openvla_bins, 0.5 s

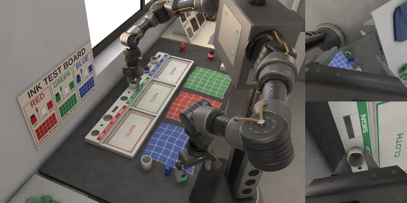R -112 -102 1704, -1 76 65, 91 27 -31, 48. L 144 250 1022, 0 76 65, -91 27 -33, 110. Base. Camera 1075, 0 -76 -65

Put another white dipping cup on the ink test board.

128 129 129 128 128 128 102 128 128 128 128 128 128 255 128 128 128
